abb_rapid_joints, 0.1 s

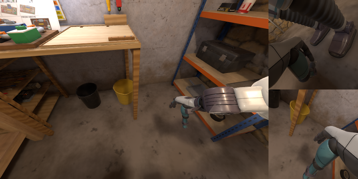R joints 3 106 18 144 44 -57 81, 556 -301 542, -14 0 -99, 99 0 -14, 119, tips 21 -14 152, 30 130 154, 6 130 155. L joints 43 51 -68 112 61 -45 -78, 220 109 121, -2 -5 -100, 48 87 -6, 0, tips 24 -46 134, 27 -69 135, 9 -55 81. Torso joints 95. Base. Head -8 45. Camera 326 -11 1018, 70 -10 -71, -14 -99 0
T_ROB_R: MoveAbsJ [3.3,105.8,17.7,143.8,43.8,-56.8,80.8], vmax, fine, tool0;
T_ROB_R: g_MoveTo 119.0;
T_ROB_R: Set_thumb [21.3,-13.6,151.9];
T_ROB_R: Set_index [29.9,129.6,153.6];
T_ROB_R: Set_middle [5.8,130.3,154.5];
T_ROB_L: MoveAbsJ [43.0,51.0,-67.6,112.5,60.8,-44.9,-77.7], vmax, fine, tool0;
T_ROB_L: g_MoveTo 0.0;
T_ROB_L: Set_thumb [24.2,-45.9,133.7];
T_ROB_L: Set_index [27.3,-69.1,135.2];
T_ROB_L: Set_middle [8.6,-55.0,81.2];
Set_torso [95.1];
Set_base [0.0,0.0,0.0];
Set_head [-7.8,44.9];

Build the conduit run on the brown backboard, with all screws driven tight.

T_ROB_R: Set_thumb [21.2,-13.5,151.9];
T_ROB_R: Set_index [30.0,129.5,153.6];
T_ROB_L: MoveAbsJ [45.8,48.2,-67.2,110.7,62.3,-47.8,-77.2], vmax, fine, tool0;
T_ROB_L: g_MoveTo 0.4;
T_ROB_L: Set_thumb [24.9,-49.8,132.0];
T_ROB_L: Set_index [27.4,-66.1,133.5];
Set_base [-0.1,0.0,0.0];
